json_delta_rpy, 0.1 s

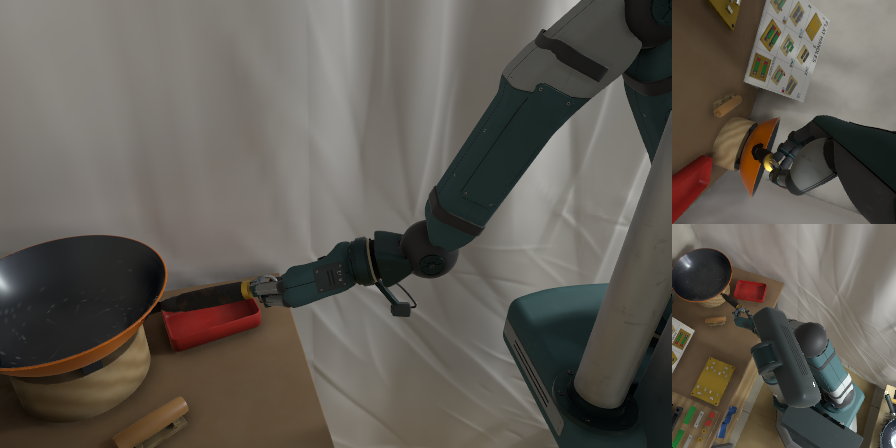R 167 544 1006, 65 62 -44, -63 76 13, 7, tips 15 36 123, 23 59 125, 6 58 124. Base. Camera -425 505 1468, 85 -8 -52, -9 -100 1

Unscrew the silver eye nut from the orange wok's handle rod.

{"arm": {"position": {"x": 0.0, "y": 0.2, "z": -1.5}, "rotation": {"roll": -2.9, "pitch": -11.1, "yaw": 4.4}, "grip": 0.00, "thumb": {"thumb_x": -0.3, "thumb_y": -2.1, "thumb_z": 0.7}, "index": {"index_x": 0.7, "index_y": 1.4, "index_z": 0.2}, "middle": {"middle_x": 0.0, "middle_y": 1.0, "middle_z": 1.3}}}
